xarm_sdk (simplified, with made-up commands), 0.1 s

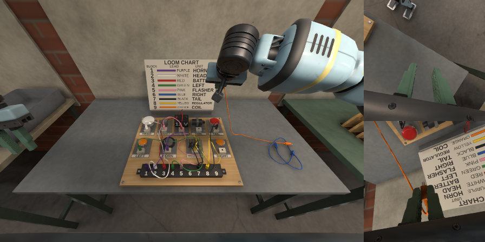R 610 -146 314, 66 -13 -74, 20 98 0, 11. L 385 473 233, -27 -9 -96, -30 95 -1, 28. Base. Head 0 45. Camera 183 0 543, 71 0 -70, 0 -100 0
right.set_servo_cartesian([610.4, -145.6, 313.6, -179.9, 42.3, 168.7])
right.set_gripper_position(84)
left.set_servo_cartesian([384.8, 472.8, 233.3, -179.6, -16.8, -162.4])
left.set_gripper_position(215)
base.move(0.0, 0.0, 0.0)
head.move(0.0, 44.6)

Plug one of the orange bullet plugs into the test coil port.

right.set_servo_cartesian([614.6, -125.0, 253.5, -180.2, 41.1, 167.5])
right.set_gripper_position(0)
left.set_servo_cartesian([384.7, 472.7, 233.2, -179.6, -16.8, -162.4])
base.move(-0.1, 0.1, 0.0)
